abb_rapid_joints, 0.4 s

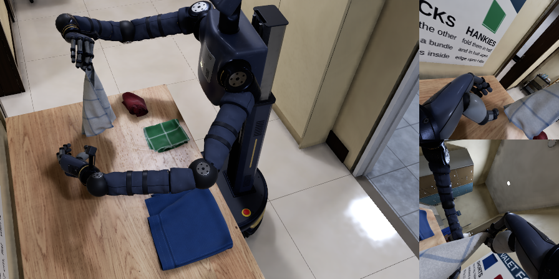R joints 70 20 -41 76 133 -67 -85, 556 37 1192, 14 85 -50, -50 50 71, 0, tips 17 45 123, 23 52 126, 8 48 126, -13 47 122, -27 48 109. L joints 63 49 -64 66 144 -54 -3, 635 198 987, -25 -90 -35, -96 27 0, 42, tips 15 -19 124, 21 -75 125, 4 -75 125, -12 -76 122, -28 -78 109. Torso joints 655. Base. Camera 552 1165 2046, -25 -62 -74, -95 31 6
T_ROB_R: MoveAbsJ [70.4,20.3,-40.6,76.0,132.9,-66.9,-84.6], vmax, fine, tool0;
T_ROB_R: g_MoveTo 0.0;
T_ROB_R: Set_thumb [16.6,44.5,123.3];
T_ROB_R: Set_index [23.2,51.6,126.0];
T_ROB_R: Set_middle [7.7,48.3,126.0];
T_ROB_R: Set_ring [-12.6,47.2,121.8];
T_ROB_R: Set_little [-27.2,48.5,109.1];
T_ROB_L: MoveAbsJ [63.0,48.9,-63.6,66.4,143.6,-53.9,-3.4], vmax, fine, tool0;
T_ROB_L: g_MoveTo 41.7;
T_ROB_L: Set_thumb [15.2,-18.6,124.1];
T_ROB_L: Set_index [21.1,-75.2,125.4];
T_ROB_L: Set_middle [3.9,-75.5,124.9];
T_ROB_L: Set_ring [-12.2,-76.1,121.6];
T_ROB_L: Set_little [-27.6,-78.0,109.0];
Set_torso [654.5];
Set_base [0.0,0.0,0.0];

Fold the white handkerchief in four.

T_ROB_R: Set_thumb [19.6,73.1,107.9];
T_ROB_R: Set_index [18.7,32.0,116.7];
T_ROB_R: Set_middle [5.0,38.5,120.4];
T_ROB_R: Set_ring [-12.6,47.1,121.8];
T_ROB_R: Set_little [-27.1,48.4,109.1];
T_ROB_L: g_MoveTo 41.4;
T_ROB_L: Set_thumb [15.3,-18.3,124.1];
T_ROB_L: Set_index [21.1,-74.6,125.4];
T_ROB_L: Set_middle [3.8,-75.3,124.9];
T_ROB_L: Set_ring [-12.2,-75.9,121.6];
T_ROB_L: Set_little [-27.6,-77.8,109.0];
